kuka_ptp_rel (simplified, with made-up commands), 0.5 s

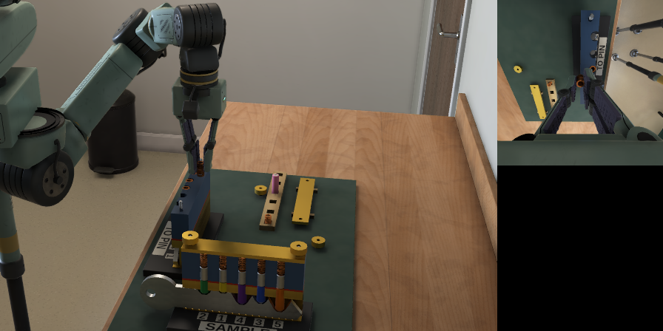R joints -59 119 55 115 48 105 28, 544 -65 188, 0 1 -100, -99 15 0, 11. Torso joints 570. Base. Camera 616 -1220 744, 1 90 -44, 100 0 2

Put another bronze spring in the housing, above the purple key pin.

PTP_REL {A1 5.05, A2 -2.15, A3 -1.90, A4 4.20, A5 -0.33, A6 -0.16, A7 -9.00}
GRIP(7.3)
